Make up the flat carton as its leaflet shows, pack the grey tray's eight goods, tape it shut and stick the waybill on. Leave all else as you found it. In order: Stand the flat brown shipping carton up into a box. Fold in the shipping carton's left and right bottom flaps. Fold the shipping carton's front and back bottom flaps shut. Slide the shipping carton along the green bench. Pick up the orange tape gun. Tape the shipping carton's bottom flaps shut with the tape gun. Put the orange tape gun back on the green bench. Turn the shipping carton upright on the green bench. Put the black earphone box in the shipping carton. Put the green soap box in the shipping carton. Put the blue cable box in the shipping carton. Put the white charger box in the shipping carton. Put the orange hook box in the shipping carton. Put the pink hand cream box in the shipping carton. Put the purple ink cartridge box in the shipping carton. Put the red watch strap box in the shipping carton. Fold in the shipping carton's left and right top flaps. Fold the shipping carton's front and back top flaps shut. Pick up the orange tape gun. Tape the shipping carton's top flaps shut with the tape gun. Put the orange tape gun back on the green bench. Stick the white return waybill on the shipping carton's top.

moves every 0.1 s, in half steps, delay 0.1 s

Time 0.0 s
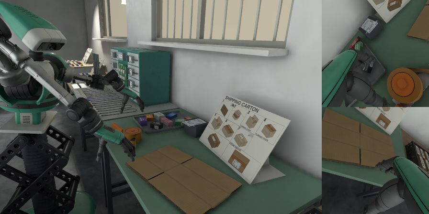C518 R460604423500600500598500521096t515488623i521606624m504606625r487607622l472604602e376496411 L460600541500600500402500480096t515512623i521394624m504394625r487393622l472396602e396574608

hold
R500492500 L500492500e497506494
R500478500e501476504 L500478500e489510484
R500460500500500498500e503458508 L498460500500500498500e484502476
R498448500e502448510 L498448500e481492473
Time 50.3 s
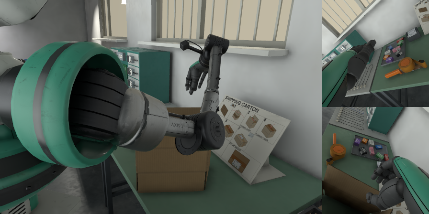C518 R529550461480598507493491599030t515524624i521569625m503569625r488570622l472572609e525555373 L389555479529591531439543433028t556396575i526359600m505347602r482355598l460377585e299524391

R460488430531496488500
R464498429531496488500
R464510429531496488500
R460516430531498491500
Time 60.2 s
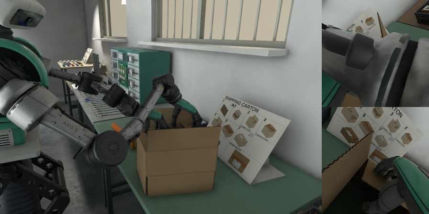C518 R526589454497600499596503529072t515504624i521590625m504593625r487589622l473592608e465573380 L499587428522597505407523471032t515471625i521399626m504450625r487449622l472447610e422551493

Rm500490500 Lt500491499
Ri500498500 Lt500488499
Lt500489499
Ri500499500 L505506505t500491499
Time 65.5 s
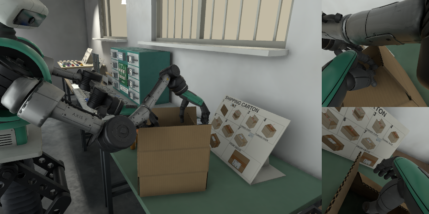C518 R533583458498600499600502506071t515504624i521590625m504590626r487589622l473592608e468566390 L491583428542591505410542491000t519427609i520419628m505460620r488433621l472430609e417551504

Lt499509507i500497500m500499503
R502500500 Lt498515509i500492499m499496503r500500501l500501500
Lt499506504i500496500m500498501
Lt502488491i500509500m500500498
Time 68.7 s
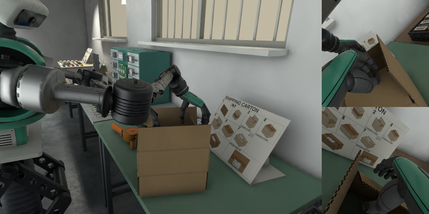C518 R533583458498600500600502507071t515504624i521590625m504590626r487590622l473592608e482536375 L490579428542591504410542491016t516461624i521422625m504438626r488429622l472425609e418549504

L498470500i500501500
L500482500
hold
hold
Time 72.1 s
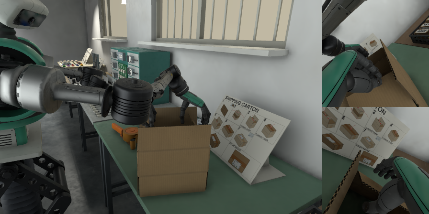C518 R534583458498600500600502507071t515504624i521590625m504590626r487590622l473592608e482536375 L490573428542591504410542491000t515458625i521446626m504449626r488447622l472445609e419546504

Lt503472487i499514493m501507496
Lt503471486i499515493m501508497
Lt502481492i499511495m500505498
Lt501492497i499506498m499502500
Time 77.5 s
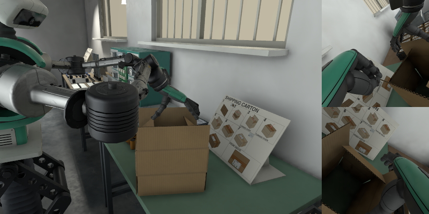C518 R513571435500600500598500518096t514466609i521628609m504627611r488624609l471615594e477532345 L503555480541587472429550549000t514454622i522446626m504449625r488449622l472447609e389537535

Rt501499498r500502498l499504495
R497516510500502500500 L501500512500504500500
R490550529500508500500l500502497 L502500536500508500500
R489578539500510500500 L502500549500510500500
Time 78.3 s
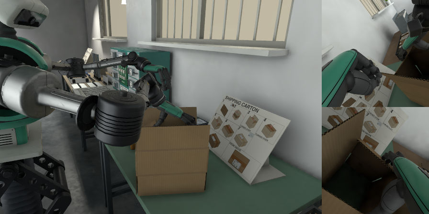C518 R511589442500600500599500512096t515463606i521630607m504631608r488631604l470623586e479539352 L503555489539587469432550553000t514454621i522446626m504449625r488449622l472447609e389540535

R500584498t500501501i500499500
R498584498 Lm500501500
R498574498t500501502 Li500502499
R500540496m501496503
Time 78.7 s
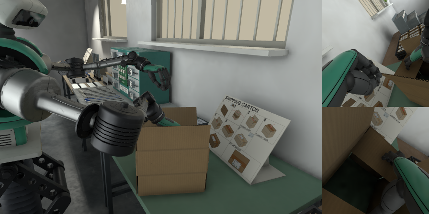C518 R511605442501600500599499512096t515463605i521630607m503633606r488631604l470623586e477545354 L503555488539587469432550554000t514454621i522446626m504449625r488449622l472447609e389540535

R502484496t500501502
R500434498e507470493
R500406500e509460493 Li499502500
R498396500t500499499m500502499e507462493 L498498500
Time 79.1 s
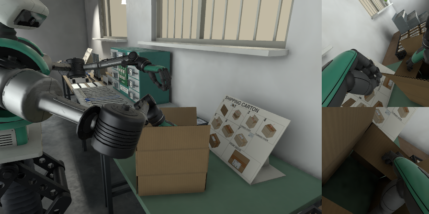C518 R511603442500600500599500512096t515465608i521630607m504627610r488631605l470623586e478544353 L503555488539587469432550554000t514454622i522446626m504449625r488449622l472447609e389540535

R498396500m500502499e506462497
R500416500t500499499 Lt499500500
R500456500
R500488500
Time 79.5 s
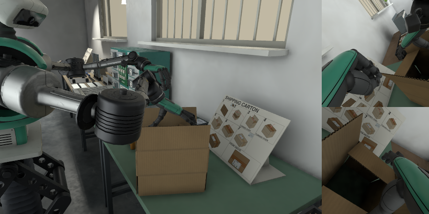C518 R511583442501600500599499512096t515464607i521630607m504630609r488631605l470623586e479536353 L503555489539587469432550554000t514455622i521446626m504450625r488449622l472447609e389540535

Li500503499
hold
R502484486 L501510488
R505452456 L505532462
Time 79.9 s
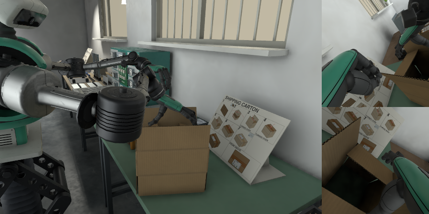C518 R511581442500600500599500512096t515464607i521630607m504630609r488631605l470623586e479536353 L503555488539587469432550554000t514455622i522446626m504450625r488449622l472447609e389540535

R507440424504500500500 L504542448
R510454402510500503500 L503530460
R511476395516500504500 L500516480e504500498
R511494395518500504500 L499512492
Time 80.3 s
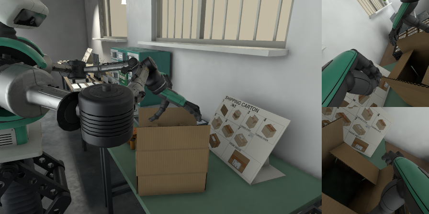C518 R513571428500600503599500512096t515464607i521630607m504630609r488631604l470623586e474532338 L504562481539587469432550554000t514455622i522446626m504450625r488449622l472447609e391543533

R508516414516500502500 L500524500
R505544456 L500552498
R502552496 L501560490
R500534520 L505542472
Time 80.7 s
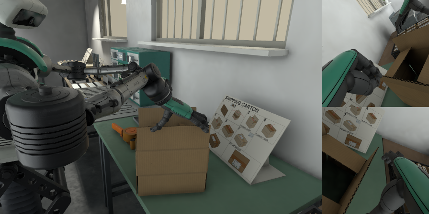C518 R515575411499599513599499512096t515464607i521630607m504630609r488631604l470623586e461529320 L504568479539587469432550554000t514455622i522446626m504450625r488449622l472447609e391545532

R498516530 L507518459
R496506530 L506502450502500502500e521486492
R494502532 L504502450e523482493
R494506537i502499501 L504506450504500502500
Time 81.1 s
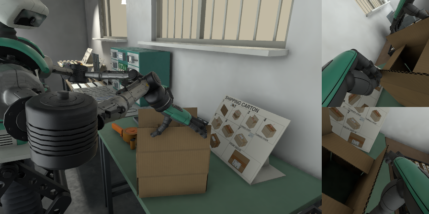C518 R515580416499599513599500512096t515464607i519630606m504630609r488631604l470623585e464532324 L506574472539587469431549554000t514455622i522447626m504450625r488449622l472447609e394546530

R493512541i504499502e524506531 L506514450503500504500
R493518545t501500500 L506520450503500506500t500499500i500498501
R492528553i507498503 L503534438505502509500t501497499i501494502
R491540557t514499501i510497504m503500500 L502548430505504511500
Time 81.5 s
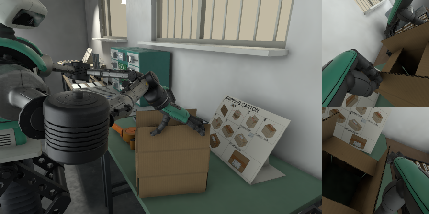C518 R514580421500599513600499509096t502464605i512632604m501630608r488631604l470624585e468533329 L507574465538588473430547554000t510461623i520460621m504450625r488449622l472447609e398543528

R508504501500500502500t520498501i514496505m503499500 L508504501500500502500i502485506m500498501
R508502497t526498502i516495506m503499501 L508504503t503493498i503483507
Rt527497501i513494506m503499501 Lm500498500
R496502514496496500500t523499499i512494504
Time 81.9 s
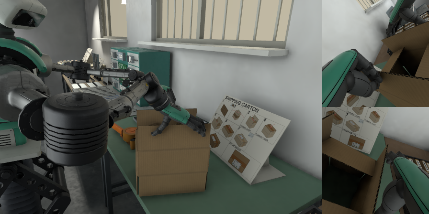C518 R515581421500599515600499506096t506464606i518631606m502630608r487631604l470624585e467533329 L508574466538589474429546553000t509460623i520458621m504449626r488449622l472447609e398543528

Rt523499499
R492502513t522500499i511494504 L496504483i503487505m500501500
Rt521500499 Lt502497499
L498504482i503486505
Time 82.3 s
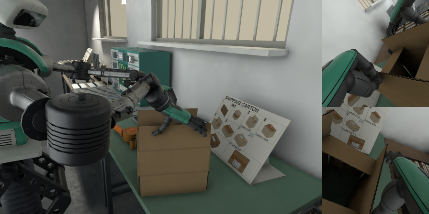C518 R516581421501599514600498507096t512464606i521630607m504630608r488631604l470624585e468533329 L509574467538589474428546553000t509460623i520460621m504448625r488449622l472447609e398543528

R493500505500498504500 L494504497500502500500
R491496491500496504500 L486504514498504498500
R490494481499496506500 L482502530498504498500t502497499
R491492475497496506500t510500498i505495503 L483500540496504498500
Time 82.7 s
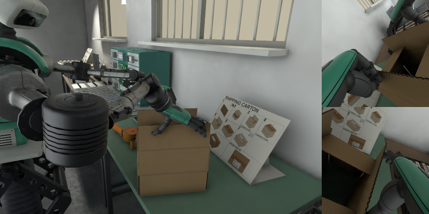C518 R515581419501599514600498510096t523464606i526629608m504630608r488631604l470624585e466533327 L508574469538588473429547553000t509460622i521456622m504448626r488449622l472447609e396544529

R493482471t503500499i500498502 L487492543496502498500t501495498i501498501m500502499
R497470473500498502500t493499500i497501500 L487484539498502498500t502479491i499509496m501507497
R498450486498498502500t486499500i493504497 L491470525498502498500t504466480i498518491m501511494e487488510
R498432504t486499501i493504497 L497462510t504471483i497514492m501511494
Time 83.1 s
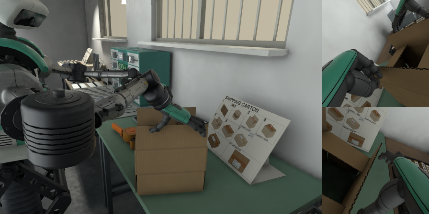C518 R514577414498599513599501512096t530464606i529625611m504630608r488631604l470624585e462530322 L504573477539587470431549554000t511455621i523450624m504448626r488449622l472447609e391546532

R495450544492498499500t491500500 L500470502t503482489i501508496m501509495
R492488584486498498500 L500486500t504491495i504502500m502508496
R489512605482500498500i499501499e573518613 Lt502499499i504497502m502505498
R487516607482500498500e562510618 Lt500507503i502492504m501504499
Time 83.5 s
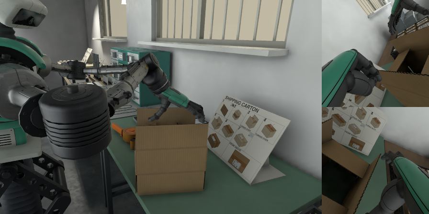C518 R512568422498600508599501513096t515464606i522629608m504630608r488631604l470624585e470530331 L504567478539587470432550554000t510451619i521454622m503446627r488449622l472447609e391543533

R489508571488500497500 Lt500506502
R495502526494500497500
R498500500 Li499500500m500502499
R498500496
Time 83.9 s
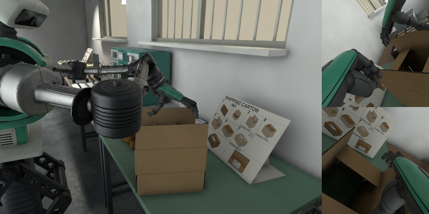C518 R511570437499600499599501513096t515464606i521630607m504630608r488631604l470624585e478532349 L504567479539587469432550554000t511456621i523447626m503448626r488449622l472447609e391543533

Li499501499
Li499501499
hold
R502500500 L500500502
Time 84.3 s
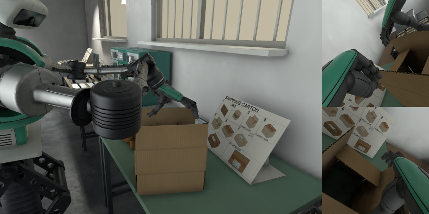C518 R511570437499600499599501513096t515464606i521630607m504630608r488631604l470624585e478532349 L504567478539587469432550554000t511457621i522448625m503448626r488449622l472447609e391543533

L500500500t499508502i500499501
Lt499509502i500501501
L500500500
Lt501503501
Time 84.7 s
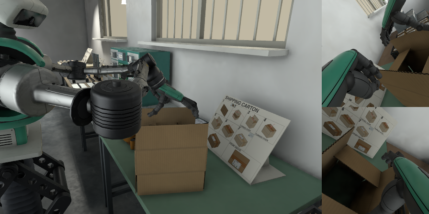C518 R511570437499600499599501513096t515464606i521630607m504630608r488631604l470624585e478532349 L504567478539587469432550554000t510463622i522447626m503449626r488449622l472447609e391543533

R496516503 L498506496t502501501
R491554507 L496518481500502500500t502500501
R489584509500502500500 L497526473t502498501
R491588507 L498526482i500501500m501500500
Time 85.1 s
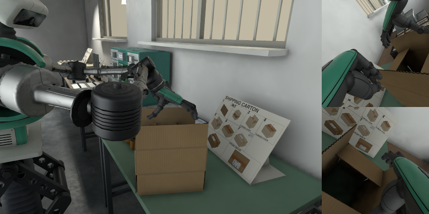C518 R510576437499600499599501513096t515464606i521630607m504630608r488631604l470624585e478534349 L504569477539587469432550554002t511466623i521449626m503449626r488449622l472447609e391544532

R496582503 L499520492t502497501
R498574502e496520502 L498516496t502496500
R498568500 L500512496t501495500
R498560498 L500508496t501496500
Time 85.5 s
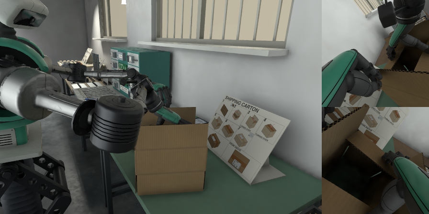C518 R509593439499600499599501512096t515463606i521630607m504630608r488631604l470624585e477540350 L504574474539587469432550554000t513462624i521450626m504449626r488449622l472447609e391546532

R498550498 L501504492t502487495i499507497m500504498
R498534498 L502500480502500500500t504474488i498514494m500508496
R500520498t500501501 L504502468502500502500t503479491i498511495m500506497
Rt500501502m501498502 L505504460502500504500t503484493i500507497m501504498
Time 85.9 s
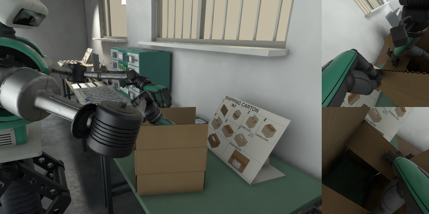C518 R509603439500600499599501512096t515463605i521630607m504632607r488631604l470624585e477543350 L504575472539587470432549555000t513458623i521452625m504451625r488449622l472447609e392546531

Rt501501502m501497502 L505508456503500504500t503494497i501502499m501501499e523486491
L505514454503500504500t502500499i502500500m500499500e525484489
L505520456505500505500i500499500
Rt503501501 L505526458505502507500t501499499
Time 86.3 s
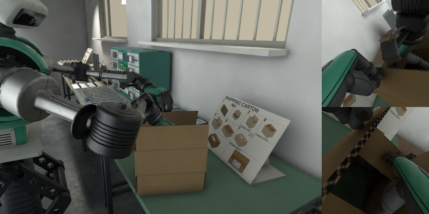C518 R509604438499600499599501512096t513464606i521630607m503629608r488631604l470624585e477544350 L505576464537589471431547555000t513459623i521452625m504450625r488449622l472447609e397544529

Rm501501500 L505530460505502507500m500501500
Rt504500500 L505532462505500507500i501498501
L504536464505500507500
Rm501502499 L504540466505500507500
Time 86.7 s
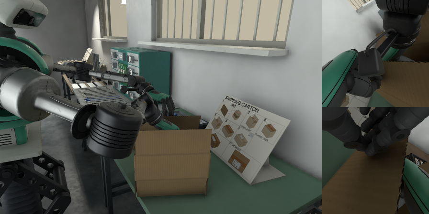C518 R509604438499600499599501512096t514464607i521630607m504629609r488631604l470624585e477544350 L506581456533591475429541557000t513460623i521452624m504450625r488449622l472447609e402543525

L504544470505500509500
Rt504500500 L503546476505500509500t501498500
Rm502502500 L502540482505500507500
L499524490
